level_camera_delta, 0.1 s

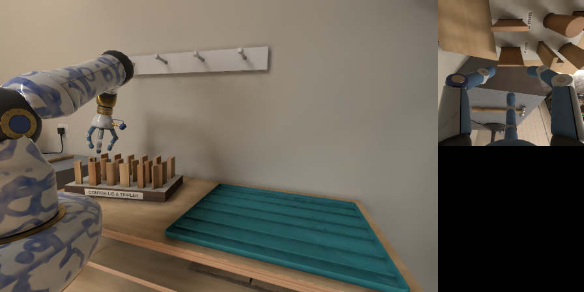R -512 163 934, -19 98 2, -60 -10 -79, 62, tips 0 -39 147, 34 20 147, -33 19 146. Base. Camera 314, 0 15 99, 100 -3 0

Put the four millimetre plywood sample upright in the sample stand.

R484461487499500495507t500494500i505502500m494503501 B500500500
